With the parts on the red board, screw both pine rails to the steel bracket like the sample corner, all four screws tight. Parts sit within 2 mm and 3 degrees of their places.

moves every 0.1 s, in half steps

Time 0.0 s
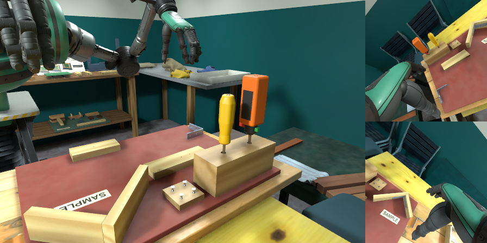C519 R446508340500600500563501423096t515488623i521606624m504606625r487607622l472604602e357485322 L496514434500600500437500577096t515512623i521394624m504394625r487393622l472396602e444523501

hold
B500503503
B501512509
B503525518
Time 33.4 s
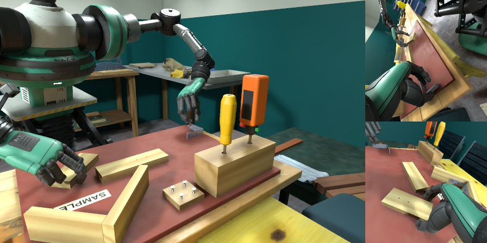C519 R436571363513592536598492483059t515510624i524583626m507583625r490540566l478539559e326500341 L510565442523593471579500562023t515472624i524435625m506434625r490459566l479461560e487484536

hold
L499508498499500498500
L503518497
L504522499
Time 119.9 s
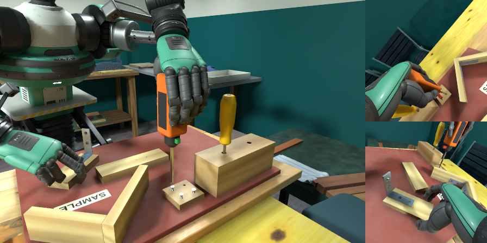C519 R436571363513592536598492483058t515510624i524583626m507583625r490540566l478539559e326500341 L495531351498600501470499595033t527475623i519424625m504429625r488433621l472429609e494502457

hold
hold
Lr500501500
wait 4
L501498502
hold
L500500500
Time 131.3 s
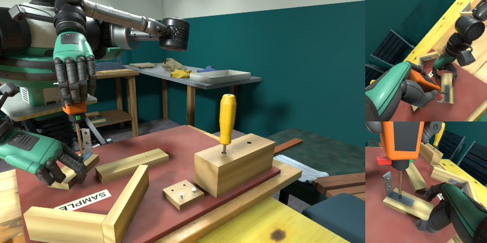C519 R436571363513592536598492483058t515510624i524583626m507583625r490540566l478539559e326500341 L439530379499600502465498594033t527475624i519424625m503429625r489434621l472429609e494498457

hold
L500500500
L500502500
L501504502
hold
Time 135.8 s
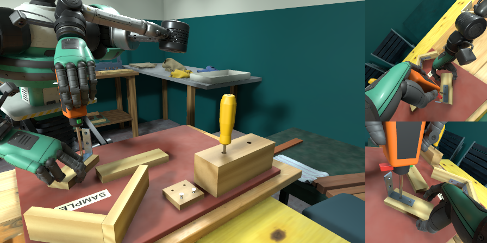C519 R435570363514592536598492483058t515510624i524583626m507583625r490540566l478539559e326500341 L438533379499600500464500593033t527475623i518424625m503430625r488433621l472429609e494500457

hold
L503530501
L503530501
L501530502
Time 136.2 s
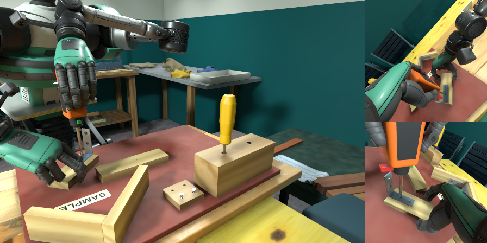C519 R435570363514592536598492483059t515509624i524583626m507583625r490540566l478539559e326500341 L438533379499600500464500593033t528474623i518424625m503430624r488434621l472429609e494500457

L501530502
hold
Rt499504500 L501530502
Rt499505500
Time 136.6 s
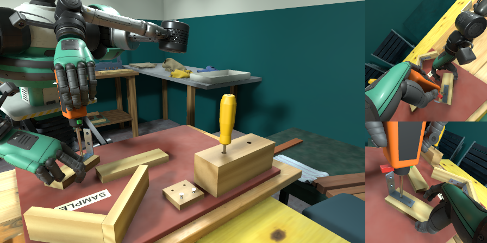C519 R435570363514592536598492483062t516507624i524583626m507583625r490540566l478539559e326500341 L438533379500600500464500593032t528474623i518424625m503430624r488434621l472429609e494500457

Rt499506500
hold
Rt498507500 L503526501
L503514501503502501500
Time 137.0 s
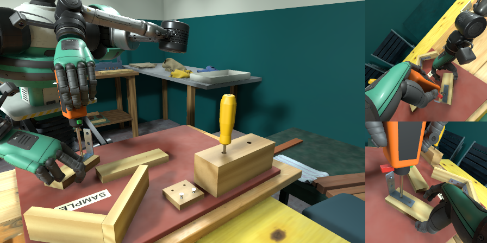C519 R435570363513592536598492483061t516508624i524583626m507583625r490540566l478539559e326500341 L438533379500600500464500593032t529474623i518424625m503430624r488434621l472429609e494500457

Rt498508500 L501500502
L500488500500500500500
Rt498508500 L498480501498500501500
Rt500503500 L498482501
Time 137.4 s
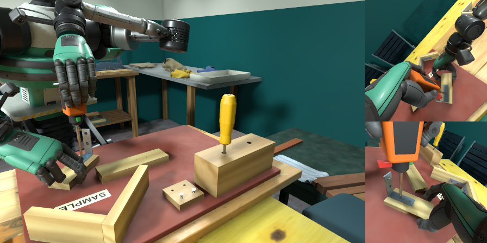C519 R436571363513592536598492483054t514515624i524583626m507583625r490540566l478539559e326500341 L438531379500600500464500593033t526474623i519423625m503428625r488433621l472429609e494499457

Rt501497500 Lt496460481m501514495r500503499
Rt501496500
Rt501496500
hold
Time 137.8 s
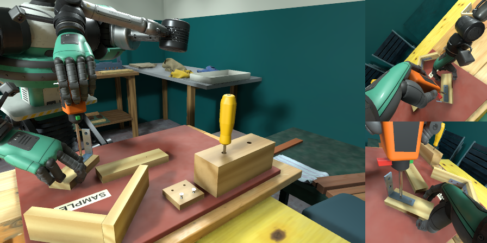C519 R436570363514592536598492483057t515511624i524583626m507583625r490540566l478539559e326500341 L438530379500600500464500593033t526474623i519423625m503429625r488433621l472429609e494499457

Rt500498500i500501500m500501500
Rt500497500i500503500m500503500 L508480497t497459481
L520456491500502500500
L548450479
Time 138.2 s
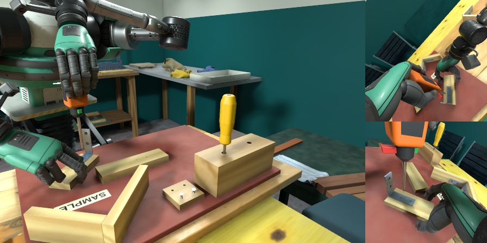C519 R436570363514592536598492483063t515508624i524586626m507586625r490540566l478539559e326500341 L441525378500600500465500594033t526474623i519423625m503429625r488433621l472429609e494498458

L576460464500504500500
L596470455500506500500e511490524
R501500502 L602472453500506500500t498459481e509490520
R504500518501500504500 L600478454500506500500e507494513
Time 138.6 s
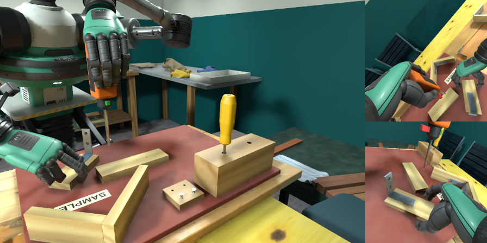C519 R436570363514592536598492483063t515508624i524586626m507586625r490540566l478539559e326500341 L459519370500600500468499595033t526474623i519423625m503429625r488433621l472429609e496495462

R509500537503500509500 L598484454500506500500e501498504
R512500547503500509500 L600490454499506498500
R513498548501500510500 L602496453499506498500
R508500533 L600506454500506500500t499459481r500502500
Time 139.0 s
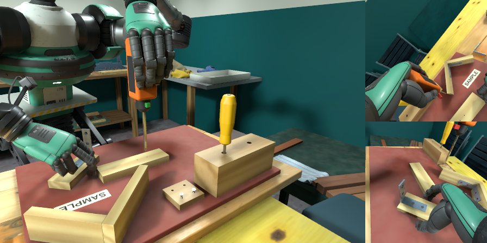C519 R438571373506592538599500483063t515508624i524586626m507586625r490540566l478539559e331502338 L483517359499600502473498596033t526474623i519423625m503429625r488433621l472429609e496495461

R503500514501502504500 L600510454500506500500
L595522456499506498500
R498500501500500500500 L587530458499504498500r500499500
L559540470499502498500
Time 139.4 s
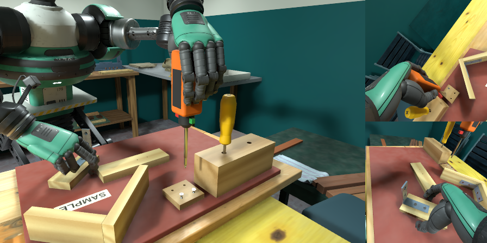C519 R438571373506592538598501482063t515508624i524586626m507586625r490540566l478539559e332502338 L501522351499600502477497597033t527474623i519423625m503429625r488433621l472429609e493497455

L527548486e496518495
L505538496t499459481r500502499e503514508
hold
Lr500503499
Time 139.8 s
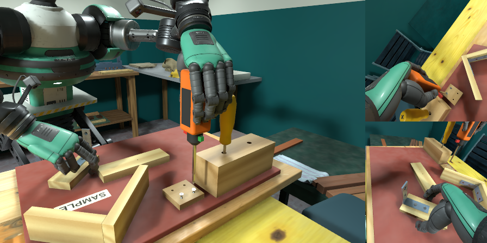C519 R438571373506592538598501482063t515508624i524586626m507586625r490540566l478539559e332503338 L505529349500600502477498597033t528474623i519423625m503429625r487433621l472429609e492499454

hold
L498498501
hold
Lr500501500
R501502502
R501504502
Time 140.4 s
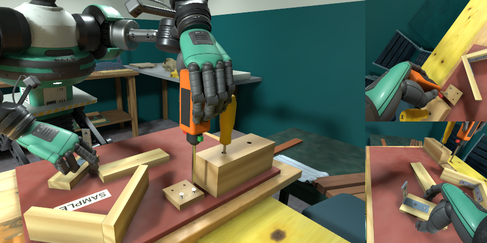C519 R438571373506592538598501482063t515508624i524586626m507586625r490540566l478539559e332503338 L505529349500600502477498597033t528474623i519423625m503429625r487434621l472429609e492499454

Lr501500500
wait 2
Rt500504500i500497500m500496500
Rt500510500i500492500m500491500 Lt499460480r500502500
Rt500512500i500489500m500488500
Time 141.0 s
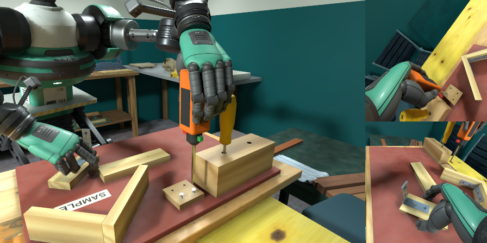C519 R438571373506592538598501482056t515512624i524583626m507583625r490540566l478539559e332503337 L504529349500600502477498597033t528474623i519423625m503429625r488433621l472429609e492499454

Rt500511500i500488500m499488500
Rt501500500i500493500m499494500 Lr499497500
Rt501519496i499491498m499493498r500500498l501500499
R498502501t503537489i498484496m499486495r500500497l501501497 Lt498460481r500499500
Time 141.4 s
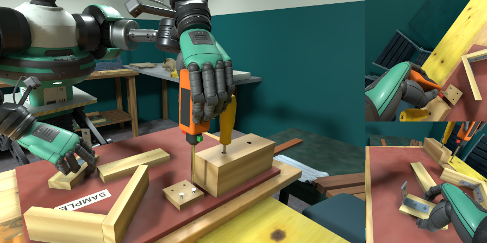C519 R438571374506592538598501482046t515515625i524575626m506576625r490540566l479539559e332503337 L505529349500600502477498597032t529474623i519423625m503429625r487432621l472429609e492499454

Rt505547482i497479494m499481493r500500497 Lr501505499
R500494500t505544483r500500497l501500497
R500472500500500500500t505545482i498475493m499477492r500500497l500500498 Lr500502500
R506450498498498494500i498474493r500500497l500500498 Lr499497501
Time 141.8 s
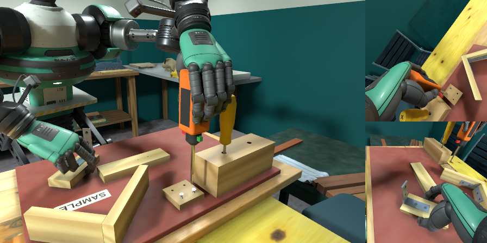C519 R438569373506592538598501482044t515518624i523577626m506577625r490540562l479539555e332502338 L504529349500600502477498597032t529474623i519423625m503429625r488434621l472429609e492499454

R518446496492494484500i498475493r500500497l500500498
R530456496486492478500t505543484i498476494m499478493l500501498
R538470493482492473500t505545482i498475493m499477492r500501497l500501498 Lr500501500
R542476492482490468500
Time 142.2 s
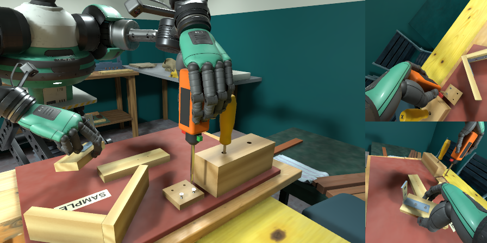C519 R444560372518594530598485488044t514518624i524576626m506577625r490540558l479540552e332501338 L504529349500600502477498597032t529474623i519423625m503429625r487432622l472429609e492499454

R540478492482488466500l500501499
R538478493480488469500r499501499l500501499 Lr500499500
R537480495480488469500
R535478498480488469500
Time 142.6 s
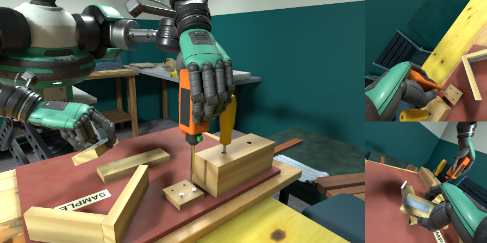C519 R454556370538591519592461500044t514518624i524576626m506577625r490541557l478541551e334503337 L504529349500600502477498597032t529474623i519423625m503429625r487432622l472429609e492499454

R533478499480486469500r500502499 Lr500501500
R532476499481486471500
R530476502481484471500
R529476503481484471500 Lr500499500
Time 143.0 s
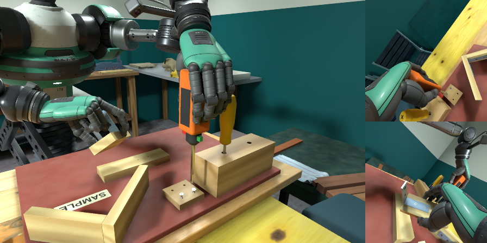C519 R462551369555582512581443516043t514518624i524576626m506577625r490543556l478542551e337506336 L504529349500600502477498597032t529474623i519423625m503429625r487433622l472429609e492499454

R527478505481484471500
R527478505481484471500
R526480508479482471500 Lr500501500
R525480510480482473500
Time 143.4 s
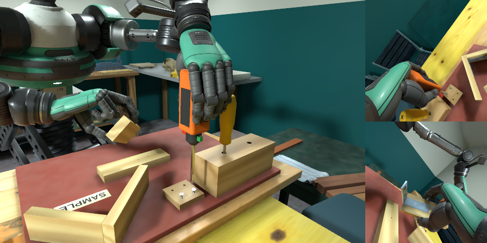C519 R468546370570570509564432535043t514518624i524576626m506577625r490543556l478542551e339514337 L504529349500600502477498597032t529474623i519423625m503429625r487432622l472429609e492499454

R523480511480482473500
R522480513480480473500 Lr500499500
R518484515479478476500
R518484515479478476500e522528503
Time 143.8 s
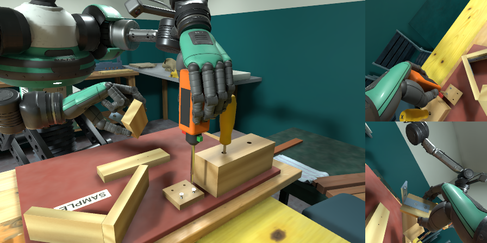C519 R473542373581557510544428554043t514518624i524576625m506577625r490543556l478542551e343520337 L504529349500600502477498597032t529474623i519423625m503429625r487432622l472429609e492499454

R516486515479478476500 Lr500501500
R515490518479478478500
R515490518479478478500
R513492519478478480500 Lr500498500
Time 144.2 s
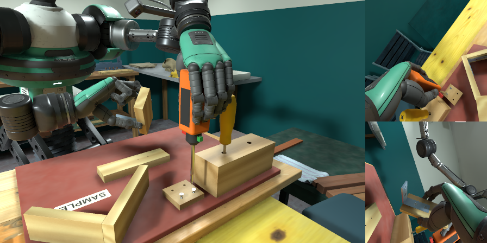C519 R477539376588545516522432570043t514518624i524576625m506577625r490543556l478542551e349525338 L504529349500600502477498597032t529474623i519423625m503429625r487433622l472429609e492499454

R513494519478476480500
R511496519476476481500
R510498517477476483500 Li500524494r501504499
R510500516477476483500
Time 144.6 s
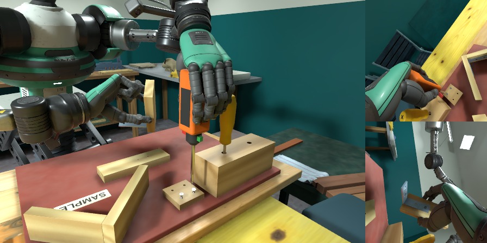C519 R480538381590535525499444583043t514518624i524576625m506577625r490543556l478542551e356527337 L505529349500600502477498597032t529474623i519423625m503429625r488432621l472429609e492499454

R508502516478474485500
R506504517476474485500 Lr500498500
R508506516474474488500
R507510514474474488500
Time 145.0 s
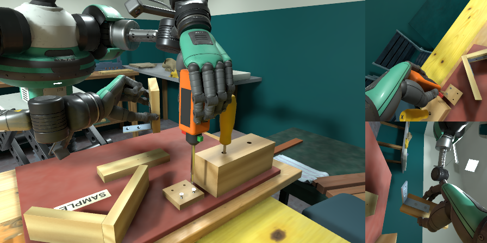C519 R482539384588531536477461589043t514518624i524576625m506577625r490543556l478542551e364528337 L504529349500600502477498597032t530473623i517423625m503429625r488433621l472429609e492499454

R507512513475474490500 Lm502514495r500503499
R505514513475474490500
R506514511474474492500
R505516509472474493500
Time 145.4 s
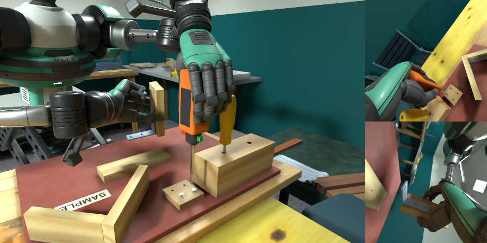C519 R483543387582532547457480588043t514518624i524576625m506577625r490543556l478542551e373526337 L504529349500600502477498597032t530473623i518423625m504429625r488435620l472429609e492499454

R505518509475474494500 Lt496460482r500500501
R503524509477476495500
R502534506484484497500 Lt496460481r500499501
R499538504491492499500 Lr500497501
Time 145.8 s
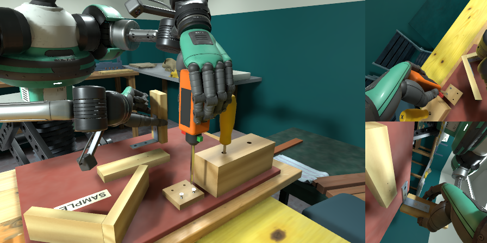C519 R484548389575537555443496582043t514518624i524576625m506577625r490543556l478542551e381525338 L505529349500600502477498597032t530473623i518423625m504429625r488434621l472429609e492499454

R498524501
hold
hold
R499498503
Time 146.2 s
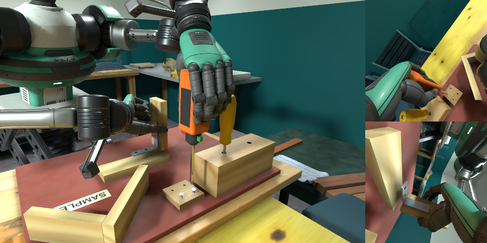C519 R483552389575537555442497581043t514518624i524576625m506577625r490543556l478542551e381526339 L504529349500600502477498597032t530473623i518423625m504429625r488432622l472429609e492499454

Lt495461481r500501499
hold
R499498503
Lr500503499
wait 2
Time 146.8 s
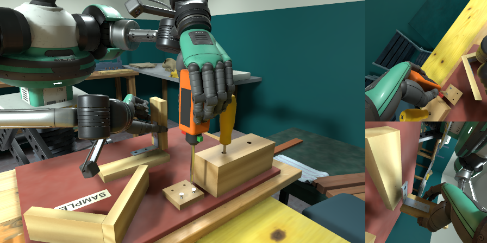C519 R483552389575537555442497581043t514518624i524576625m506577625r490543556l478542551e381526339 L505529349500600502477498597032t530473623i518423625m504429625r488434621l472429609e492499454

R503504501t506543484i497476494m500479494 Lm501514494r500499500
R504510501498500501500t505535488i497480495m500483495
R504514501498502501500t504528493i497484497m500486497
R503514501t502524494i498486497m500489497 Lr500502500
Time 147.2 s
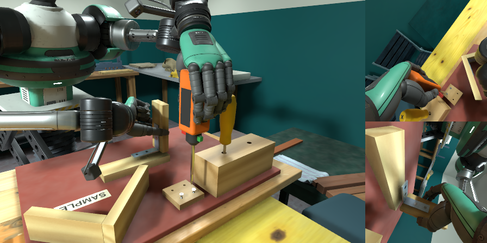C519 R484554389575538554442497582044t516518624i523576626m507576625r490543556l478542551e382527339 L505529349500600502477498597032t530473623i518423625m504429625r488433621l472429609e492499454

R501508502t501521496i499488498m500491498
Rt500519496i499489498m500492498
Rt500517497m500493499 Lr500497501
Rt500516497i499491499
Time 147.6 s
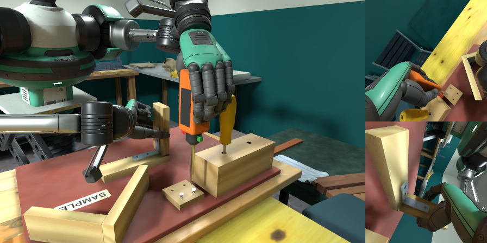C519 R485555390575538554443497582045t516517624i523576626m507576625r490543556l478542551e382527340 L505529349500600502477498597032t530473623i518423625m504429625r488434621l472429609e492499454

Rm500494499
Rt499515498 Lt495461481r500501500
Rt499514498
R498500501497500499500i499492499
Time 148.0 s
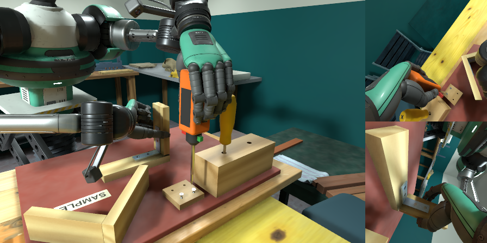C519 R485555389575538554443497582045t515516624i523576626m507577625r490543556l478542551e382527340 L505529349500600502477498597032t529473623i518423625m504429625r488433622l472429609e492499454

R498502501497498497500m500494499 Li502524494r500499500
R498502501497498497500
Rt501514498
Lt495460481r500501499
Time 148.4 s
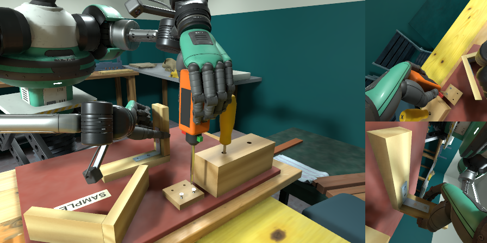C519 R484556389575538554442500581046t515516624i523576626m507577625r490543556l478542551e382527340 L505529349500600502477498597032t529473623i518423625m504429625r488432621l472429609e492499454

R498500501
Lr500502499
Lr500503500
R501500502
Lm501515494r500500501
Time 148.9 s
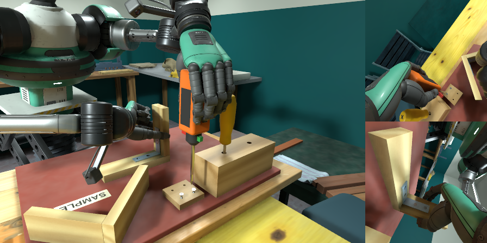C519 R484556389575538554442500581046t515516624i523576626m507577625r490543556l478542551e382527340 L504529349500600502477498597032t529473623i518423625m504429625r488434621l472429609e492499454

Lr500496501
hold
R498498501503500501500
R500496500505500502500 Lr500503499
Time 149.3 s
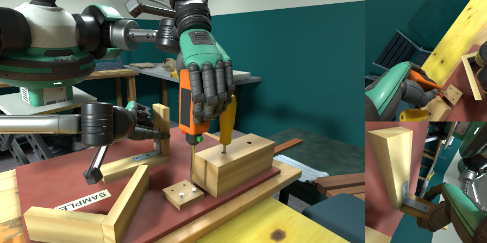C519 R484556390575538554442499581046t515516624i523576626m508577626r490543556l478542551e382527340 L504529349500600502477498597032t529473623i518423625m503429625r488431622l472429609e492499454

R501496502
hold
Lr500499500
Rt499513498i500493499m499495499
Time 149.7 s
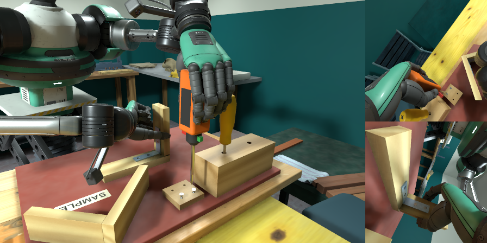C519 R485556390575538555442497581046t515516624i523576626m508577626r490543556l478542551e382527340 L505529349500600502477498597032t529473623i518423625m503429625r488434621l472429609e492499454

R498500501
Lt495460481r500502500
R500500500
hold
